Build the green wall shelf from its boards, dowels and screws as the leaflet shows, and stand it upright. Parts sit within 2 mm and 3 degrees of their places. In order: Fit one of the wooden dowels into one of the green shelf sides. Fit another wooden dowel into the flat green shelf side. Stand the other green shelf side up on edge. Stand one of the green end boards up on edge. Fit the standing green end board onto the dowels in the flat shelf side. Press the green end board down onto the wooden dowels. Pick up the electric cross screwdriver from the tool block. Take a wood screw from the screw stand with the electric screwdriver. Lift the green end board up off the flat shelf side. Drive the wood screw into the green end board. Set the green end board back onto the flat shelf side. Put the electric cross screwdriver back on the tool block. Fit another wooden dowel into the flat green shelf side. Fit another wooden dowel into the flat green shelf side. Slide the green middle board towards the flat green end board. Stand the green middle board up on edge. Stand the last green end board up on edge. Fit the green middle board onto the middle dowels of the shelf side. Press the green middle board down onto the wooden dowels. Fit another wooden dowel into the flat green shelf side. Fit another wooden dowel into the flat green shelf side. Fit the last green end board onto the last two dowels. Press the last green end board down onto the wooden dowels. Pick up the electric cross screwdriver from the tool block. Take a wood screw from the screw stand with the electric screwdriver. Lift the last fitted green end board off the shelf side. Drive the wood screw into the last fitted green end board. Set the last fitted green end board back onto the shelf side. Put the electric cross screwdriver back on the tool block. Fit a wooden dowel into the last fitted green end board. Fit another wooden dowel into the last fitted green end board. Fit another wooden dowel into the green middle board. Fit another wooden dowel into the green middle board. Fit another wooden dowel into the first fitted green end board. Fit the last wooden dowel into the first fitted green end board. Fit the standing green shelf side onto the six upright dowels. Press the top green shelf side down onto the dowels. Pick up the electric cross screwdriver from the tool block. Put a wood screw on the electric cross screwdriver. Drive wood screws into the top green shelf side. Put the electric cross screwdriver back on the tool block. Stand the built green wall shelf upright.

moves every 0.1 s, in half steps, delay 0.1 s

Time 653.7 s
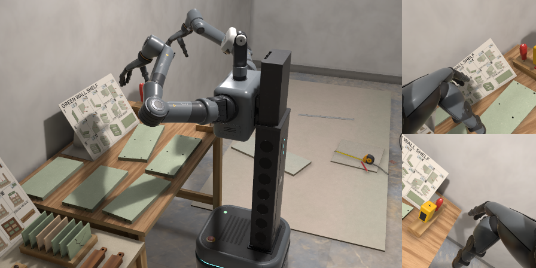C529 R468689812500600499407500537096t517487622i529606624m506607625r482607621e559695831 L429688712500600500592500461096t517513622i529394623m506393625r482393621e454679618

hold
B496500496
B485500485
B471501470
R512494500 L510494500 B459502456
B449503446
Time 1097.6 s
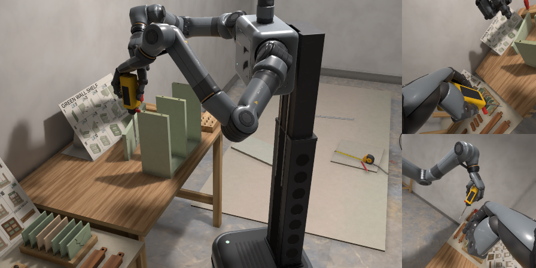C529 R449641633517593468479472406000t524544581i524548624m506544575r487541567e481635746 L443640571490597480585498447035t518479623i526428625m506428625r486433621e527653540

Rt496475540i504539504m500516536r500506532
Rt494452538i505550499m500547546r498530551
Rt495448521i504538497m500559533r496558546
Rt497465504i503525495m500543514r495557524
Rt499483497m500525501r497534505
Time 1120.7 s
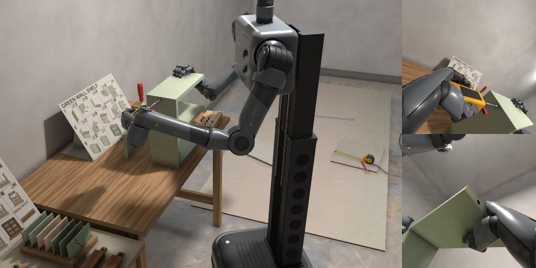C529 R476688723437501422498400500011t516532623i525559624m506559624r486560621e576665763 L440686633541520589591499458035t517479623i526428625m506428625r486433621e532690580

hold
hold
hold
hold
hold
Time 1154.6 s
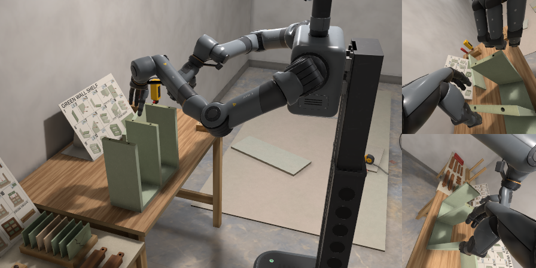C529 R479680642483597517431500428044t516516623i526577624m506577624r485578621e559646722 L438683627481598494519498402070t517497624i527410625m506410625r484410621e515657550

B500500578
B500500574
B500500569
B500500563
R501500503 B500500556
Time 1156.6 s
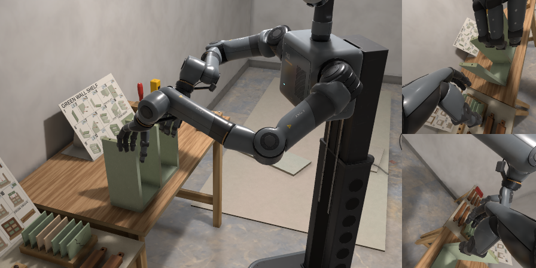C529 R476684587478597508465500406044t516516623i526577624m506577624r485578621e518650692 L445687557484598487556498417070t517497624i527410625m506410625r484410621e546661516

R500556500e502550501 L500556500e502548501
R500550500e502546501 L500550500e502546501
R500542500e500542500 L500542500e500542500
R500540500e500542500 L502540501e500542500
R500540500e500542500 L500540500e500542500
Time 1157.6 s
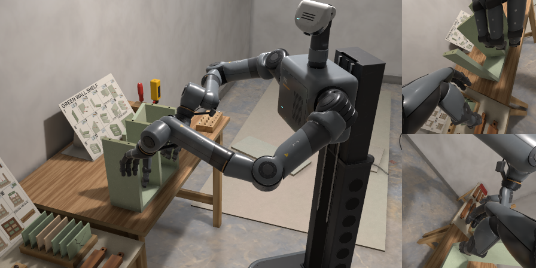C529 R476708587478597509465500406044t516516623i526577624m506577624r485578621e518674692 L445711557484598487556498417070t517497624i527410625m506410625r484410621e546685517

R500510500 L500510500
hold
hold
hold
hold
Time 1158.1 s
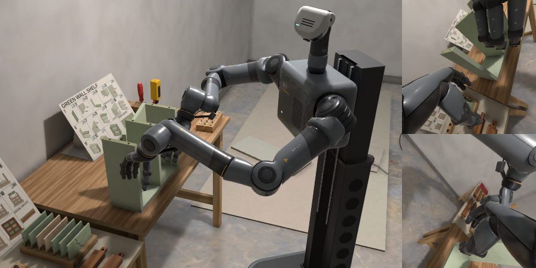C529 R476709587478597509465500406044t516516623i526577624m506577624r485578621e518675692 L445712557484598487556498417070t517497624i527410625m506410625r484410621e546687517

hold
R502498497e502514494
R503492495e507538486
R504486498e513558477
R501488503e516558477
R499494504e513540485
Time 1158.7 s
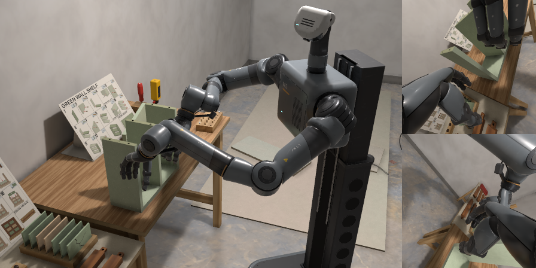C529 R477707586478597508465500406044t516516623i526577624m506577624r485578621e520686688 L445712557484598487556498417070t517497624i527410625m506410625r484410621e546687517

Re506516494
hold
hold
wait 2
Rt500498501i500503501m500497499r500499500
Rt500490501i501512502m500485491r501491498
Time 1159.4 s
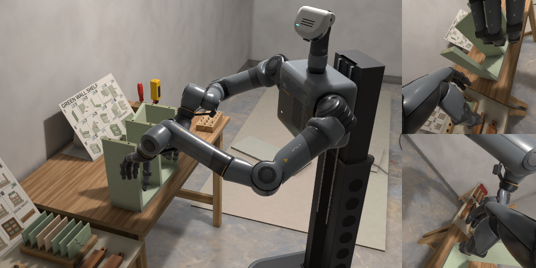C529 R477707587478597508465500406044t516516623i526577625m506577624r485577621e521688687 L445712557484598487556498417070t517497624i527410625m506410625r484410621e546687517

Rt500480501i502521501m500472475r502473483
Rt500475498i502524498m500471458r502466463
Rt501480497i502517497m500482463r501473452
Rm500494480r500489464
Rm500498493
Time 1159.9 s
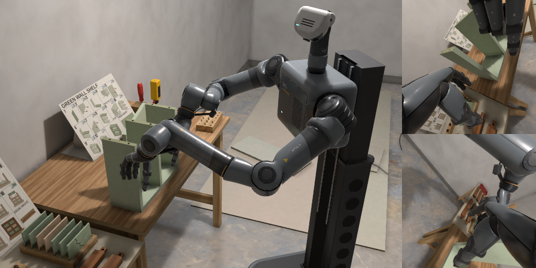C529 R477707587478597508465500406069t517489622i529604624m506544580r487540573e521687687 L445712557484598487556498417070t517497624i527410625m506410625r484410621e546687517

Ri500501500m500500495r500500494
hold
hold
R495486518498508499500t500510502i499491502r500500499
R488472540498516496500t500516501i499485501
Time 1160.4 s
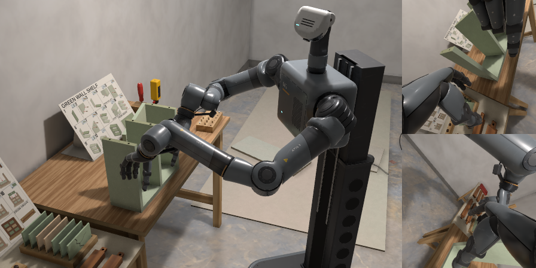C529 R476706588478597509463500407068t517489622i529604624m506544575r487540567e521687688 L445712557484598487556498417070t517497624i527410625m506410625r484410621e546687517

R480458559494522494500t500517497i499485499 L502498501
R474448574493528493500t500512493i499489495
R472442585493532493500t500511486i499490488
R471440586492534490500t500511487i499488486
R471438586492536490500t500511491i500490489
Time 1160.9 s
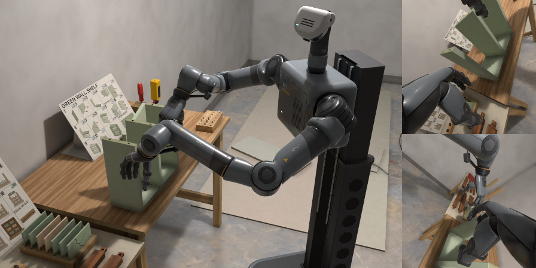C529 R470692608487599507440497420033t518513611i527580614m506544575r487540567e526682699 L445712557484598487556498417070t517497624i527410625m506410625r484410621e546687517

R471440586494536491500t500511496i499490495
R470440588494536491500t500510499i499490499
R471440589492534490500t500509500i499491500
R474446589494532491500t500500499i500499499
R480458588496530492500t500496500i500498500
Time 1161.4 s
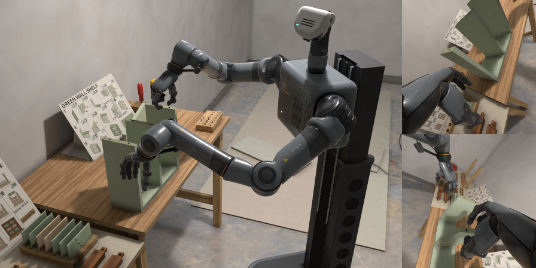C529 R463677632497600502417499444013t518526608i526567609m506544575r487540567e531675707 L445712557484598487556498417070t517497624i527410625m506410625r484410621e546687516

R494486588496524495500t499500500i500496500
R508514588498516496500t500502500
R520540588499510497500t500504500e569528541
R526554587500508500500t500504500e579540537
R528560587502506501500t500501499i500498499e585544531
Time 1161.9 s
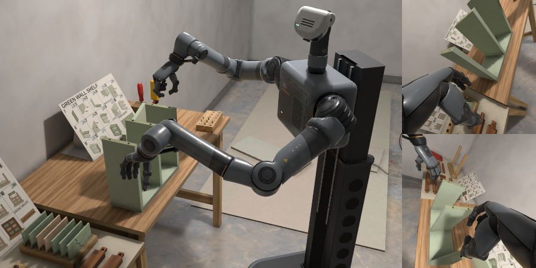C529 R466682656500600499410499457011t517526608i525563609m506544575r487540567e547680717 L445712557484598487556498417070t517497624i527410625m506410625r484410621e546687516

R531560586503504499500t501504499i500495498m500500498r500500498
R531560586501504498500t500502500i500501500m500500501r500500501
R528562587501506498500t500502500i500499500m500500499r500500499
R528562587501506498500i500503501m500500501r500500501
R528560587501506498500
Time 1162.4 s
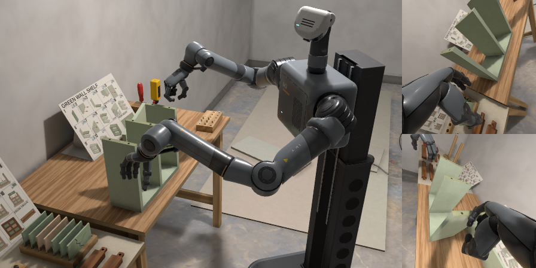C529 R475698680500600499407500462006t517530607i525561608m506544574r487540566e570691720 L445712557484598487556498417070t517497624i527410625m506410625r484410621e546687516

R528560587502506501500t500500501
R530560588502506501500
R530560588501504498500
R527560588501504498500
R527560588501506498500
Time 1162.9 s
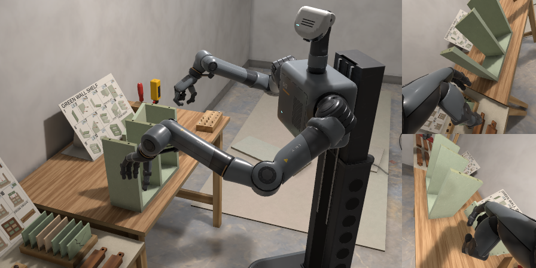C529 R483714704500600500406500467007t517530608i525563609m506544575r487540567e588698717 L445712557484598487556498417070t517497624i527410625m506410625r484410621e546687516

R528560587500506500500
R528560587500506500500
R528560587500506500500
R530558588503506499500
R530558588503506499500
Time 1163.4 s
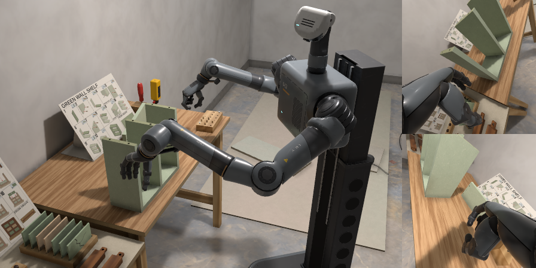C529 R492730728500600500404500472007t517530608i525563609m506544575r487540567e597700714 L445712557484598487556498417070t517497624i527410625m506410625r484410621e546687516

R528558587500506500500
R529560589500506500500
R527558588500506500500
R528558587500506500500
R526554583502506501500
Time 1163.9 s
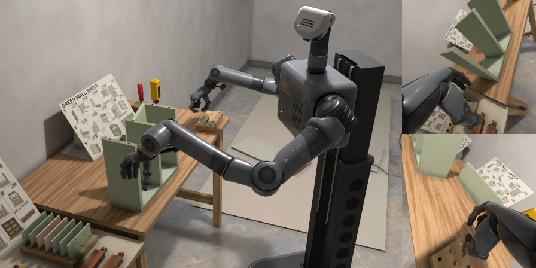C529 R500747751500600499403500477007t517530608i525563609m506544575r487540567e598701714 L445712557484598487556498417070t517497624i527410625m506410625r484410621e546687516

R525550577502506501500
R519540561
R514528543501504498500
R509514523
hold
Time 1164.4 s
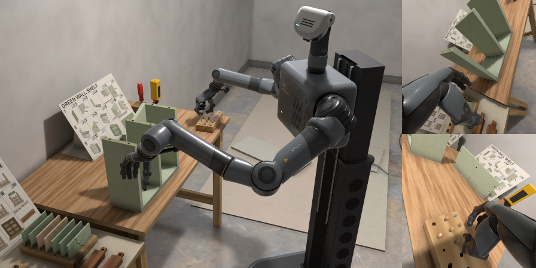C529 R505756766500600499402500481007t517530608i525563609m506544575r487540567e593700715 L445712557484598487556498417070t517497624i527410625m506410625r484410621e546687516

R501500498502500501500
hold
R500502500
R492510504500498500500
R486520507
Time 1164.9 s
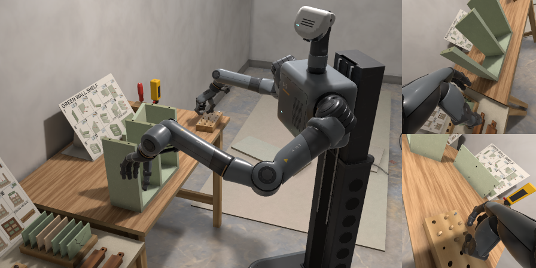C529 R505757766500600500402500480007t517530608i525563609m506544575r487540567e592700715 L445712557484598487556498417070t517497624i527410625m506410625r484410621e546687516

R487522505
R493522503
R500520500
R501518498
R500512500
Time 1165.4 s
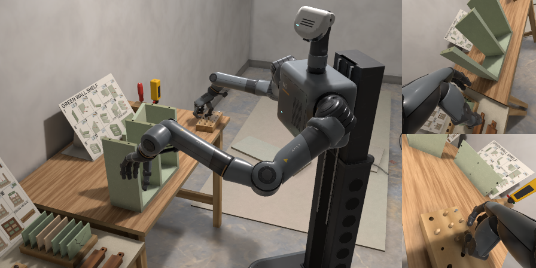C529 R503763767500600500402500480007t517530608i525563609m506544575r487540567e589701714 L445712557484598487556498417070t517497624i527410625m506410625r484410621e546687516

hold
R500500500
Rt500503500i500498500
Rt500505500i500495500
hold
Rt500503500i500495500
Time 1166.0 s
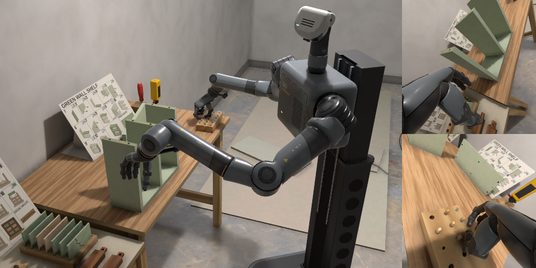C529 R503764767500600500402500480001t518534608i525559609m506544575r487540567e588702714 L445712557484598487556498417070t517497624i527410625m506410625r484410621e546687516

Rt500502500i500495500
Rt500502500i500495500
Rt500503500i500495500
Rt500502498i500498498
Rt501505496i500496496m500500497r500500497
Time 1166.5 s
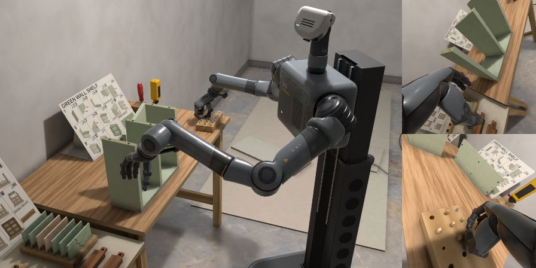C529 R503764767500600500402500480000t517535608i525555609m506544575r487540567e588702714 L445712557484598487556498417070t517497624i527410625m506410625r484410621e546687516

Rt502508495i500493495
Rm500500497r500500497
Rt501508497i499492496m500500497r500500497
Rm500500497r500500497
Rm500500497r500500497
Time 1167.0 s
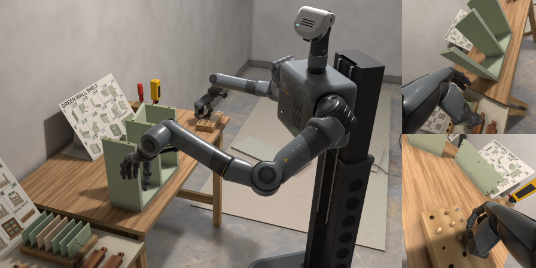C529 R503764767500600500402500480000t517536607i525554608m506544570r487540562e588702714 L445712557484598487556498417070t517497624i527410625m506410625r484410621e546687516

Rm500500497r500500497
hold
Rm500500497r500501497
hold
Rm500500497
